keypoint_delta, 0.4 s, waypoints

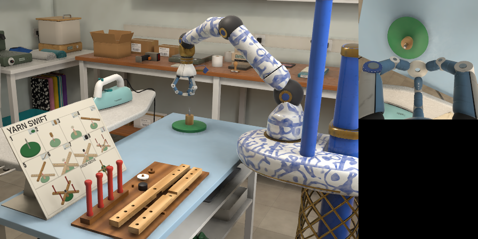R 41 509 2006, 1 100 -2, -40 -2 -91, 35, tips 0 -27 132, 21 12 132, -21 12 132. Base. Camera 1465, 0 30 95, 100 -2 0

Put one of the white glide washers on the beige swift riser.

R513528537494499487505501515t500503499i496498498m504497498
